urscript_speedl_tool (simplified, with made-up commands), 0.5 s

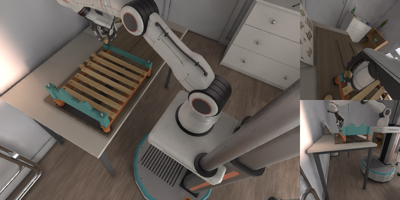R -208 677 847, -1 100 0, 95 1 31, 26, tips 20 41 177, 34 88 178, 9 90 178, -14 58 83, -31 58 75. Base. Camera 1617, 7 84 54, 100 -8 0

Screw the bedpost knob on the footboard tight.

speedl(in_tool([-0.001, 0.000, -0.001, -0.01, 0.00, -0.05]), a=5)
rq_move(193)
set_thumb([0.000, -0.006, 0.000])
set_index([0.001, 0.011, 0.000])
set_middle([0.000, 0.007, 0.001])
set_ring([0.001, -0.002, 0.006])
set_little([-0.001, -0.001, 0.006])
set_base([0.000, 0.000, 0.000])
